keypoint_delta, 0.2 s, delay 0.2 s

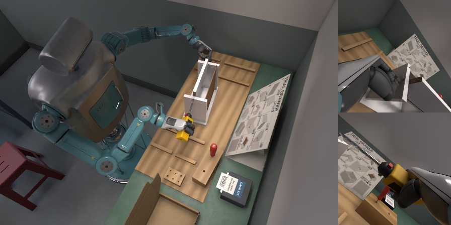R -7 954 460, 53 82 -19, 74 -57 -36, 0, tips 18 54 99, 24 49 111, 5 41 99. L 102 954 886, -4 15 -99, -88 -48 -4, 0, tips 21 -44 80, 17 -46 124, 6 -44 75. Base. Camera 1172, -9 85 52, 99 11 0

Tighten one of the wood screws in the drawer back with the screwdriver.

R528470502434526510438536507t507523480i492488490m501489486 L500500500t500500500i499499501m500500500 B500500500
